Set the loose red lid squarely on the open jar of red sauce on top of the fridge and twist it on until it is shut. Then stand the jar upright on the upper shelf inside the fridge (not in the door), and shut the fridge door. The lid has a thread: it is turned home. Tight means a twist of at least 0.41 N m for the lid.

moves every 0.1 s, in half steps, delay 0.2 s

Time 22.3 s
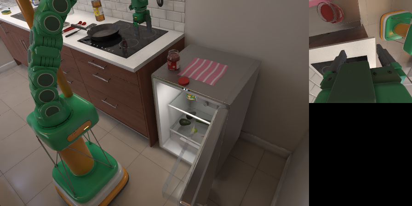C542 R470622537500600500439500421094e419536496

hold
R512506493500492500500
R527516479500482500500
R547528465500468500500
R563536453500456500500
R575540446502450499500
R577542442502448499500
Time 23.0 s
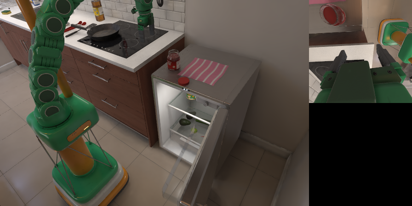C542 R479627530500600499458499409094e427540492

R576544441499446498500
R575548442499446498500
R576548443500446500500
R577548442500446500500
R575552446499444498500
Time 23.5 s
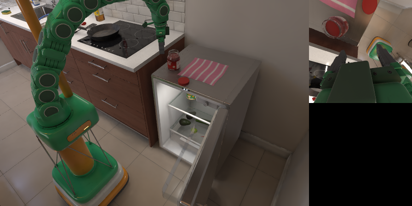C542 R498638516500600500501500400094e441547485

R573560450499444498500
R565568457499442498500
R558578465499442498500
R549586478501446497500
R538588486501450497500
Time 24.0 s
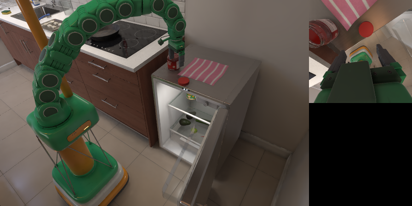C542 R517654503499600500551500414094e457561479

R525578495499460498500
R513558502499474498500
R506530506502486499500
R502510503502494499500
hold
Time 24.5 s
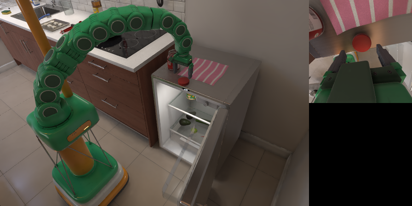C542 R524674501499600500578500438094e467577480

hold
hold
R498502501
R500514500
R503528498
R505540497
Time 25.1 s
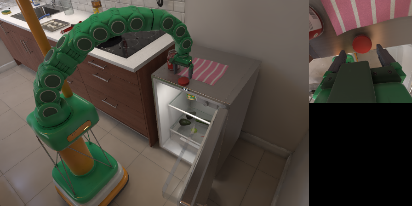C542 R524675501500600500579500439094e467578480

R503544498
R502538496
R502528496
R502514499
hold
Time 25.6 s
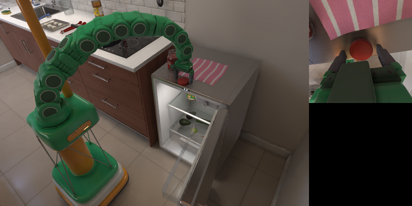C542 R525685501500600500579500439094e470584480

R500498500500500500460
R499500498500500500460
R500500500500500500460
R500498500500500500460
R500498500500500500490
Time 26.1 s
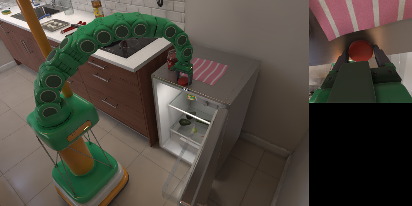C542 R526685501500600500579500439071e470584480

R500500500500500500490
R500500500500500500490
hold
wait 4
R500478500500484500500
R500452500500468500500
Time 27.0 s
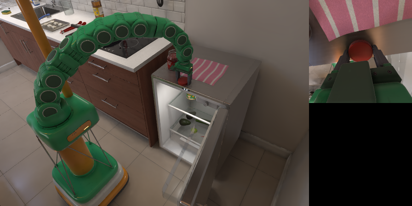C542 R526685501500600500579500439071e470584480

R500426500500452500500
R500410500500438500500
R499400503498430501500
R498398508500426500500
R491408517500420500500
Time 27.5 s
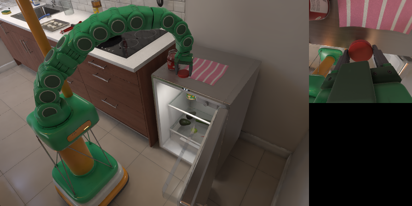C542 R525668500500600500597500475071e467576479

R490418529500416500500
R484438544498414501500
R480456556500414500500
R474476566500414500500
R472488577500414500500
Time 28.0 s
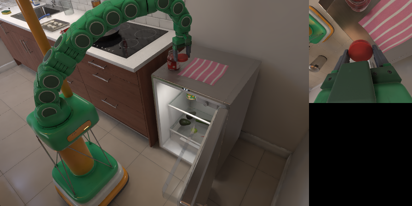C542 R523647508500600500588500548071e462565483

R471498585500414500500
R469502588500414500500
R469504586500418500500
R472504577501426502500e483514554
R478504557501442502500
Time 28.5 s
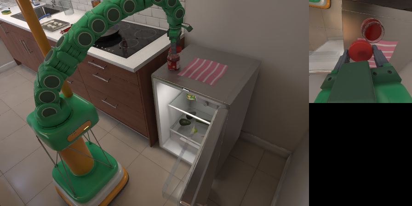C542 R514645532500600499519501598071e457566499

R483504542500458500500
R492502521500478500500
hold
hold
hold
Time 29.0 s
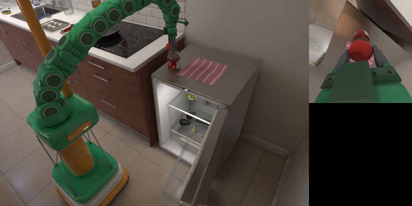C542 R511646542500600499487501599071e455568506

R508516502
R514534503
R511540503
R504532502
R501518502
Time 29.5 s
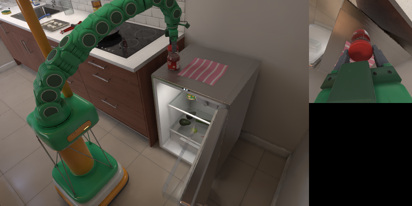C542 R513651542499600499487500599071e457571506

hold
hold
R502502499
hold
R499500498
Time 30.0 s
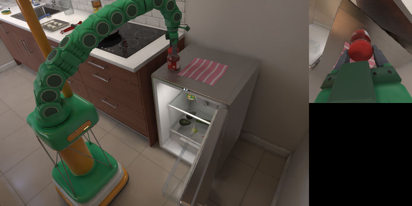C542 R513654542500600499488500599071e458573506

R497498499
R498500501
hold
R499502503
R500506500
R500508500
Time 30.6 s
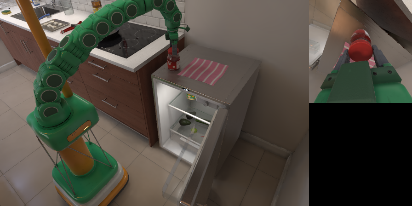C542 R513655542500600500488500599071e458573506

R500508500
R500508500
R499506498
hold
hold
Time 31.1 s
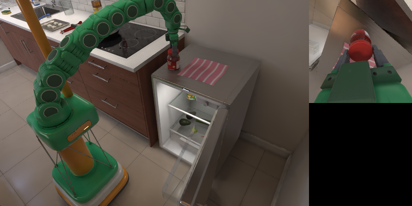C542 R513657542500600500488500599071e458574507

R500508500500504500500
R500516500502512499500
R497520499502528499500
R497520499502550499500
R497518499500566500500
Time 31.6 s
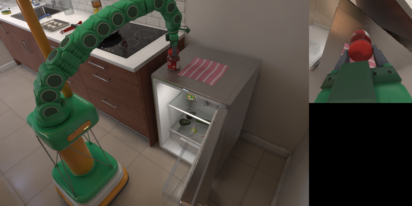C542 R513657542500600500491500600071e458575507

R497518499500572500500
R497518499500572500500
R497516499500572500500
R497516499500572500500
R497518499500574500500
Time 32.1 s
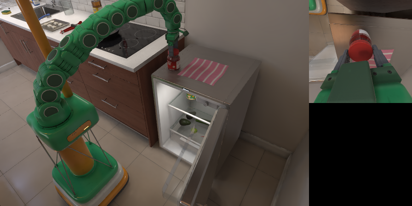C542 R513657542500600500551500586071e458575507

R497518499500574500500
R497518499500572500500
R498516501500572500500
R498516501500572500500
R498516501500572500500
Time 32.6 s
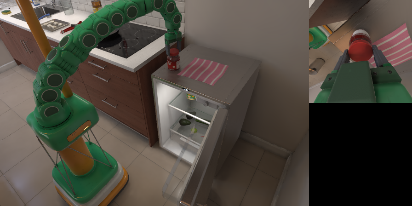C542 R513657542500600500593500536071e458575507

R498518501500574500500
R498516501500574500500
R500516500500572500500
R500516500500572500500
R500518500500572500500
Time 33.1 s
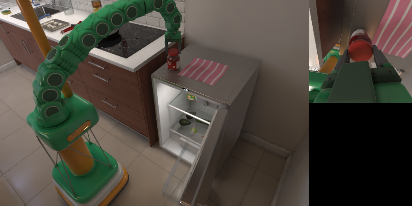C542 R513657542500600500596500471071e457575507

R500516500500572500500
R500516500500574500500
R500518500500574500500
R500516500500572500500
R500516500500572500500
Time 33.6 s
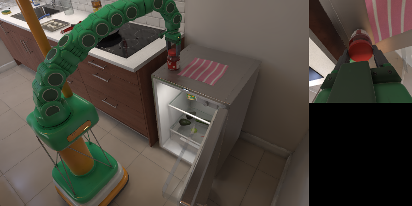C542 R513657542500600500563500422071e457575508

R500516500500572500500
R499516498500572500500
R499516498500574500500
R499518498500574500500
R499516498500572500500
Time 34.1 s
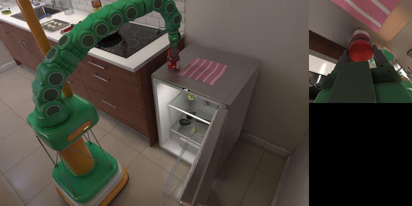C542 R513657542500600500502500400071e457575508

R499516498500572500500
R499516498500572500500
R499516498500574500500
R499516498500574500500
R499516498500572500500
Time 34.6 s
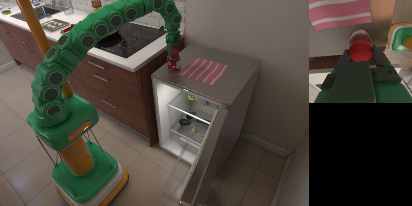C542 R513657542500600500440500420071e456576508

R499516498500566500500
R499516498500554500500
R499516498500534500500
hold
hold
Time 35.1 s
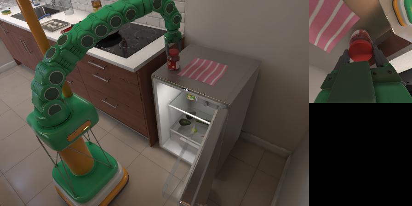C542 R513657542500600500405500470071e456576509

hold
R500508500
R500502500500502500515
R500500500
hold
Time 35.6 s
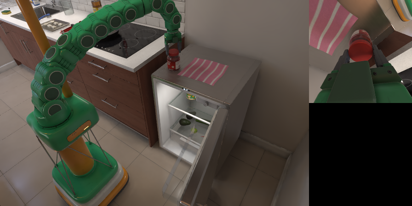C542 R513657542500600500404500472071e456576509

hold
R500496500500496500500
R500492500500474500500
R502486499500450500500
R502478499500426500500
